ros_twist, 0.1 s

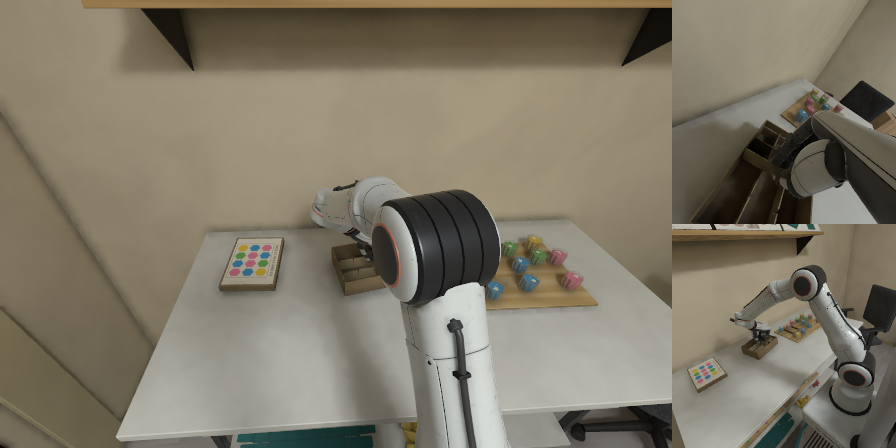R 699 5 68, 16 -2 -99, 24 -97 6, 0, tips 21 55 177, 34 74 178, 9 74 177, -14 61 80, -31 60 73. Base. Camera 29 152 699, 80 -4 -60, -5 -100 0

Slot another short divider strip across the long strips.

twist: {linear: {x: -0.001, y: 0.003, z: -0.022}, angular: {x: 0.00, y: 0.00, z: 0.00}}
gripper: {position: 0.000}
thumb: {thumb_x: 0.000, thumb_y: 0.000, thumb_z: 0.000}
index: {index_x: 0.000, index_y: 0.000, index_z: 0.000}
middle: {middle_x: 0.000, middle_y: 0.000, middle_z: 0.000}
ring: {ring_x: 0.000, ring_y: 0.000, ring_z: 0.000}
little: {little_x: 0.000, little_y: 0.000, little_z: 0.000}
cmd_vel: {linear: {x: 0.000, y: 0.000}, angular: {z: 0.00}}
